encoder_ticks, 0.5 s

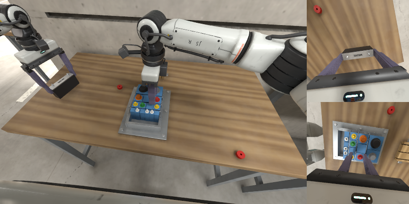R joints 90 3 -88 74 -91 92 -15, 477 40 100, 0 -1 -100, 100 -6 0, 43. L joints 98 57 -102 66 -84 87 -100, 534 467 94, 0 0 -100, -95 32 0, 119. Torso joints 371. Base. Head 5 52. Camera 145 8 484, 62 6 -78, 10 -100 0
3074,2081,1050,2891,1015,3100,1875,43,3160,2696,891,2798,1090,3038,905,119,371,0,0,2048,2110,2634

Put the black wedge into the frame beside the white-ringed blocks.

3068,2334,1060,3215,1029,3109,1982,43,3224,2710,901,3062,1103,3080,916,109,372,0,0,2048,2110,2634
